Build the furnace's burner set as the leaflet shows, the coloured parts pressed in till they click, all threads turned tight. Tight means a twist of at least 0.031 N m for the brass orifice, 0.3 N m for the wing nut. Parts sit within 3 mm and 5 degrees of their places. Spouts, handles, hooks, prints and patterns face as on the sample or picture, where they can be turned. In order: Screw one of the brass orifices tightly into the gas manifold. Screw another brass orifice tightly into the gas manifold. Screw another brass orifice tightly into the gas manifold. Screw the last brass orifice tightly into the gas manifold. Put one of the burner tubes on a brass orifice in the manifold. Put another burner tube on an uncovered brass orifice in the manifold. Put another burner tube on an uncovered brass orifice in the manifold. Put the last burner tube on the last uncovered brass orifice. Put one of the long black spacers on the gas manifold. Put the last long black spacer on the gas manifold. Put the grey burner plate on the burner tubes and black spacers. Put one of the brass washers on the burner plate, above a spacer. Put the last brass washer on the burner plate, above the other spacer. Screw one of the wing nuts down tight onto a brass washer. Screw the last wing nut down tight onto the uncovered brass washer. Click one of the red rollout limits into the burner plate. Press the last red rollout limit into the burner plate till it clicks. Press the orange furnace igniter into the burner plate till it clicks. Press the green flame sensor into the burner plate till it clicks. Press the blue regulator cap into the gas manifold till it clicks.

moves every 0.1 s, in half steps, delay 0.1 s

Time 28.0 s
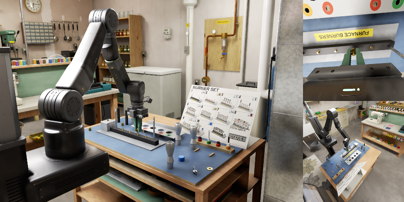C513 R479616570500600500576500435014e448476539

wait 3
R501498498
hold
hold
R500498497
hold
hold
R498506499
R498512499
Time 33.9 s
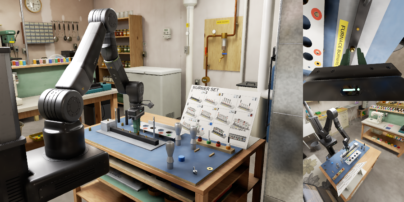C513 R478616569500600500465500406020e447476538

R517498502
R500500513
R484500515
R472500511
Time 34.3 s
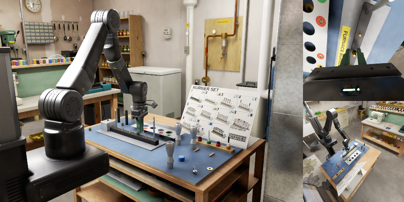C513 R481616570500600500465500406020e449476539

R471500509
R479498500
R491498489
R507498482
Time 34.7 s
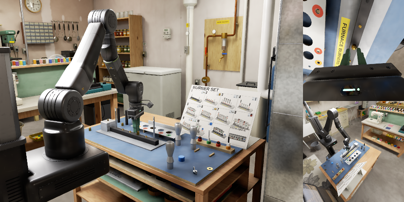C513 R476616571500600500465500406020e446476539

R521500481
R527500487
R525500492
R514500502
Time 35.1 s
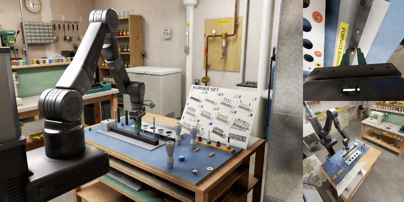C513 R480616569500600500465500406020e449476538

R500498513
R484498515
R474500512
R479500506
